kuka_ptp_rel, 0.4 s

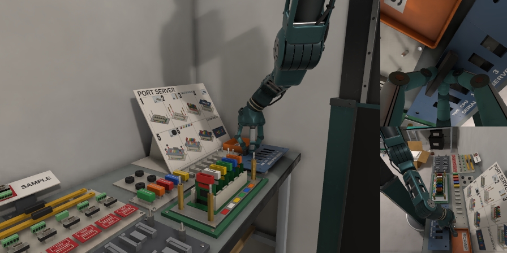R joints 119 28 49 40 -62 104, -95 -442 36, 0 0 -100, -53 85 0, 5, tips 0 -19 152, 6 3 148, -6 3 149. Torso joints 813. Base. Camera 415 270 320, -35 -91 -22, -93 37 -3

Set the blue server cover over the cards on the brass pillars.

PTP_REL {A1 -0.14, A2 -2.12, A3 9.80, A4 -2.67, A5 -5.84, A6 5.34}
GRIP(37.3)
SET_thumb({thumb_x 0.0, thumb_y 0.6, thumb_z -1.4})
SET_index({index_x 1.0, index_y -1.0, index_z 0.6})
SET_middle({middle_x -1.0, middle_y -1.0, middle_z 1.0})
